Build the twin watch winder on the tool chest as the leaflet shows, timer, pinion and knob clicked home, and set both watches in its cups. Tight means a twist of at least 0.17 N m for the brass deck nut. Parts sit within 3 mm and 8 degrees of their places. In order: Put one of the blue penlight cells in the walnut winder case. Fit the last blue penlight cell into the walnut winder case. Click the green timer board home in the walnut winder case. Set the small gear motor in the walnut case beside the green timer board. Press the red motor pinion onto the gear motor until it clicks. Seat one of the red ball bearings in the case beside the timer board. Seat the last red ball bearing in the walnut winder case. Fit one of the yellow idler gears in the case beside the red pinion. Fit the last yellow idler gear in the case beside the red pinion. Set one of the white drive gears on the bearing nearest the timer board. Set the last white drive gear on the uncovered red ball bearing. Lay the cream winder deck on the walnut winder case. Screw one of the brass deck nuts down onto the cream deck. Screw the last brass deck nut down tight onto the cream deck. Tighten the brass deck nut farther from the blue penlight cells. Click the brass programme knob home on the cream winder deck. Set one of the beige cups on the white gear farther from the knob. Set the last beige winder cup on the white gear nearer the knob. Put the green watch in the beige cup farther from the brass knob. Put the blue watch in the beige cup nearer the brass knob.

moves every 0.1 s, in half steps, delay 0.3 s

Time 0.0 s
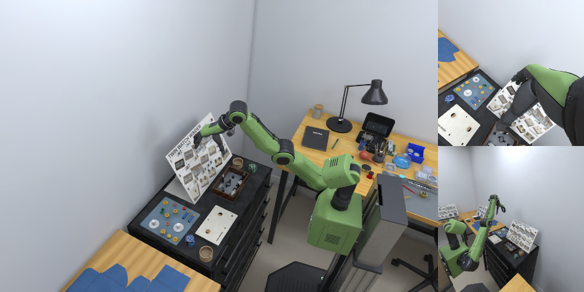C540 R492707494500600500405500531096t515488623i521606624m504606625r487607622e567711494

hold
R500498500
R500492500e500492500
R500484500e500484500
R500476500e500476500
R500468500e500470500
R500462500e500462500
R499456498e504454498
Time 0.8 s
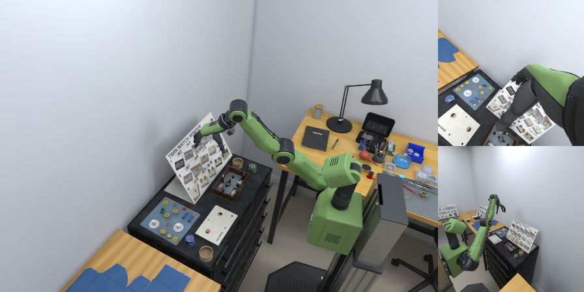C540 R492705494500600500405500531096t515488623i521606624m504606625r487607622e567707494

R499448498e506448498
R499444498e507446497
R500444500e506448500
R498450501e502454499
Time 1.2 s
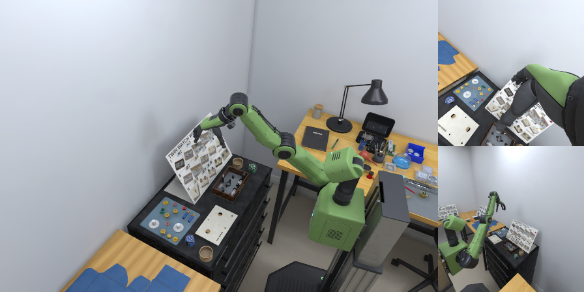C540 R492698494500600500405500531096t515488623i521606624m504606625r487607622e567701494

R496454502e500456500
R496454500e500456500
R497450499e502452499
R499450498e502454499
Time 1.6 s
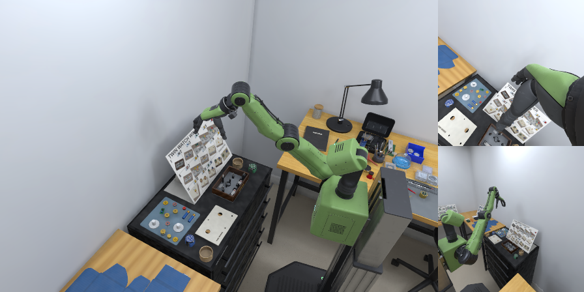C540 R493687494499600501405498531096t515488623i521606624m504606625r487607622e568690494

R499450498e502454499
R497452499e502454499
R496452502e502454499
R498452501e500454500
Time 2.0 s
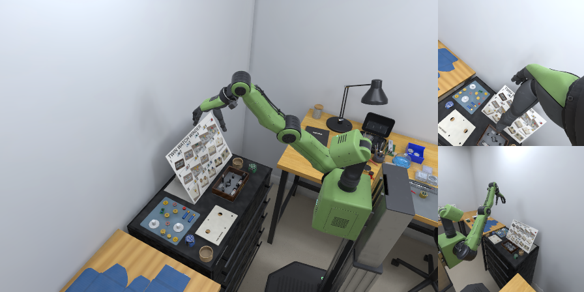C540 R492677494499600501405498531096t515488623i521606624m504606625r487607622e568680494

R498454501e500456500
R497454499e500456500
R497452499e500456500
R497452499e500454500
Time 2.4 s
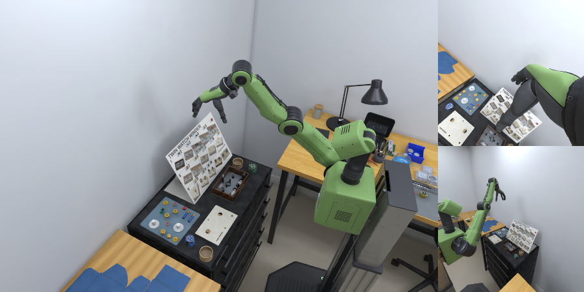C540 R492667494499600501405498531096t515488623i521606624m504606625r487607622e568670494

R497452499e500454500
R500450500e502452499
R500450500e502454499
R498450501e502454499
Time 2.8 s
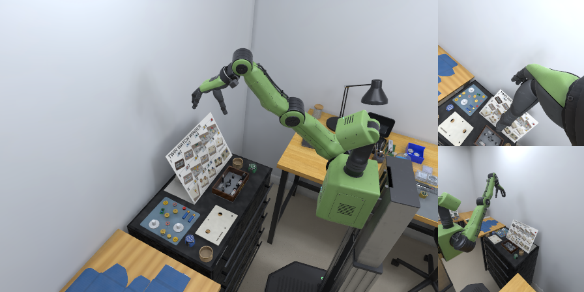C540 R492657494499600500405499531096t515488623i521606624m504606625r487607622e568660494

R497452499e502454499
R497452499e502454499
R497452499e502454499
R498452501e500454500
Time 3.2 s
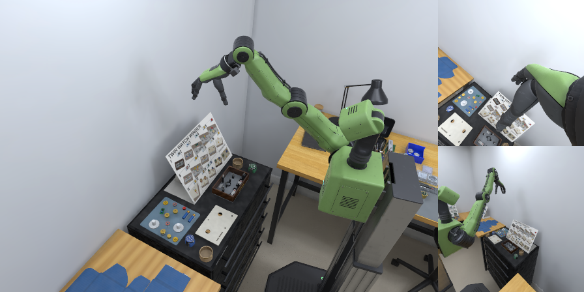C540 R492647494499600501405499531096t515488623i521606624m504606625r487607622e568650494

R498452501e500456500
R498452501e500456500
R497456499e498458501
R499462498e492464501
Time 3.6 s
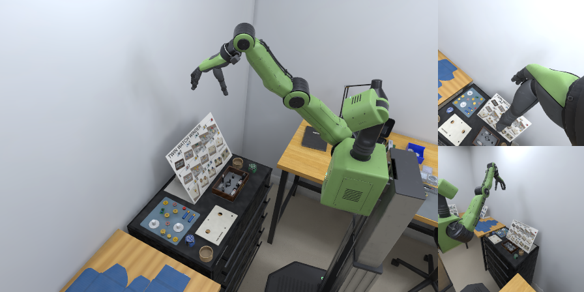C540 R492636494499600501405499531096t515488623i521606624m504606625r487607622e568637494

R499472498e494472500
R500480500e498480501
R500488500e500488500
hold
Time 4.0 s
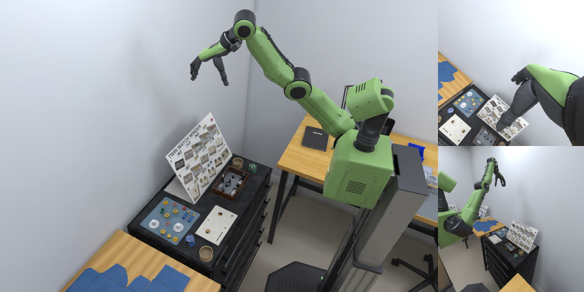C540 R492627494500600500405500531096t515488623i521606624m504606625r487607622e567629494

hold
hold
hold
B502500500
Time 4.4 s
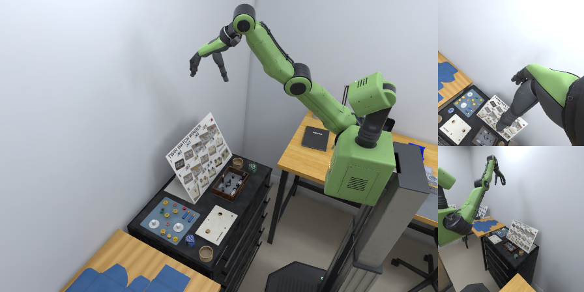C540 R492625494500600500405500531096t515488623i521606624m504606625r487607622e567628494

B513500500
B528500500
B541500500
B544500500
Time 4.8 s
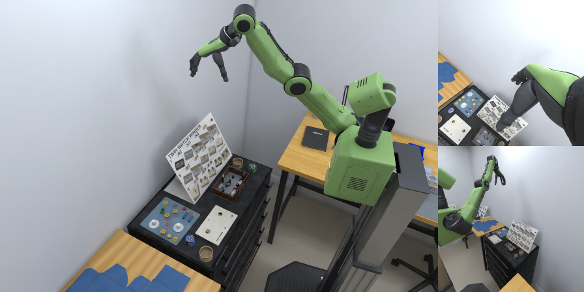C540 R492624494499600500405499531096t515488623i521606624m504606625r487607622e565628495

B539500500
B525500500
B509500502
B500500508
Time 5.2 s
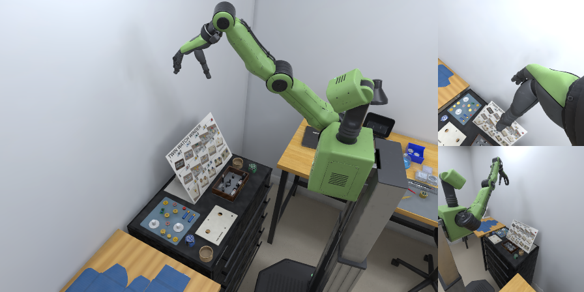C540 R471626501500600500405501531096t515488623i521606624m504606625r487607622e549628500

B498500518
B499500528
B500500538
R487508498 B501500547
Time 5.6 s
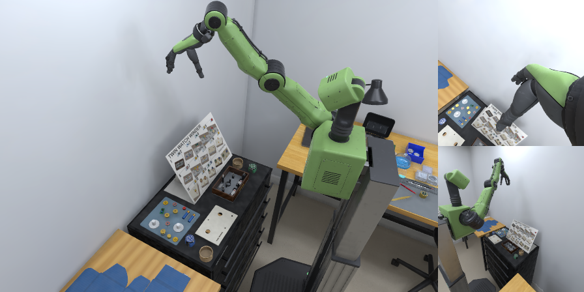C540 R473624497499600500404499529096t515488623i521606624m504606625r487607622e546628499

R499502496 B500500555
B500500561
B500500568
R504498497 B500500573
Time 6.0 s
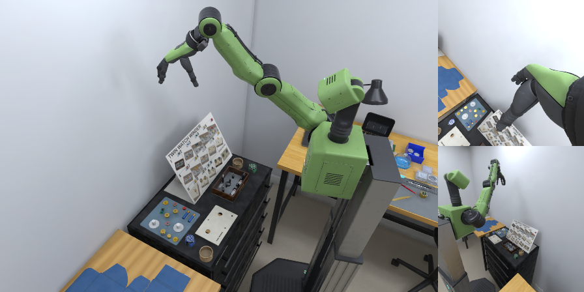C540 R466626481500600500402500518096t515488623i521606624m504606625r487607622e542628493

R496502499 B500500577
B500500580
B500500583
B500500583
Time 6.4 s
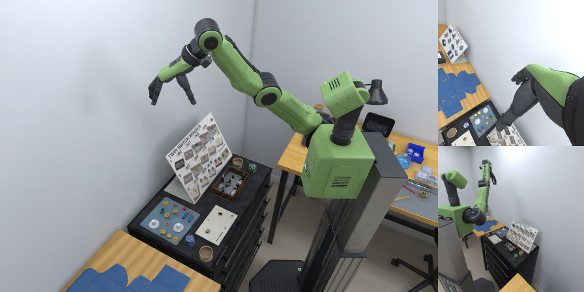C540 R466625450500600500400500497096t515488623i521606624m504606625r487607622e537628478

R504498498 B500500582
B500500580
B500500576
B500500572
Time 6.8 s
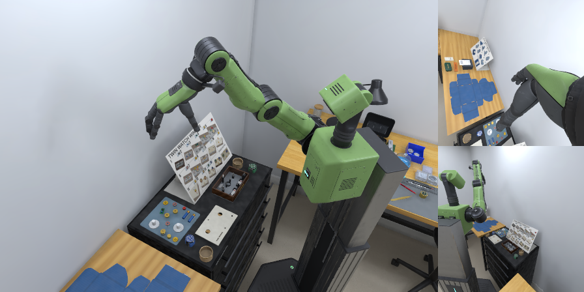C540 R474625409500600500405500470096t515488623i521606624m504606625r487607622e535628453

B500500566
B500500560
B500500552
B500500544
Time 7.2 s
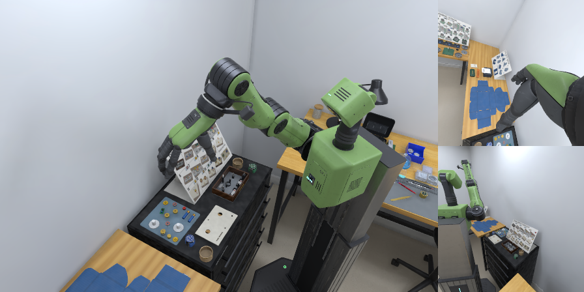C540 R488625380500600500413500450096t515488623i521606624m504606625r487607622e538628436

R498500503 B500500535
B500500525
R498500503 B500500515
R498500503
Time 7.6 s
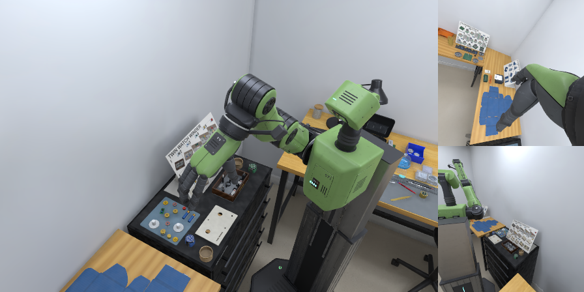C540 R500625364500600500421500439096t515488623i521606624m504606625r487607622e542628426

R498500503
hold
hold
hold
